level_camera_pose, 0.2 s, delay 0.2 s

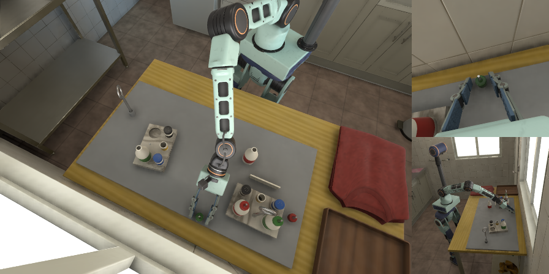R -4 765 53, -28 68 -68, -92 0 38, 49. Base. Camera 803, 2 90 43, 100 -2 0
R499691263472568432408500538049 B500500500

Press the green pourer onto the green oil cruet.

R499691263472568432408500538017
